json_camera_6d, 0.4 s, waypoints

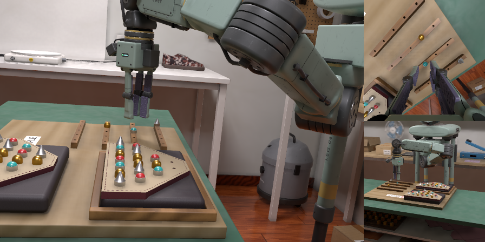R -105 -25 892, -8 97 21, 55 -13 82, 26. Camera 258, 9 -97 -21
{"arm": {"position": [-0.105, -0.025, 0.892], "rotation": [-0.830, -0.185, 0.526, 0.551, -0.131, 0.824], "gripper": 0.026}}

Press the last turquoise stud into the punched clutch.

{"arm": {"position": [-0.106, -0.019, 0.898], "rotation": [-0.829, -0.190, 0.526, 0.552, -0.132, 0.823], "gripper": 0.026}}
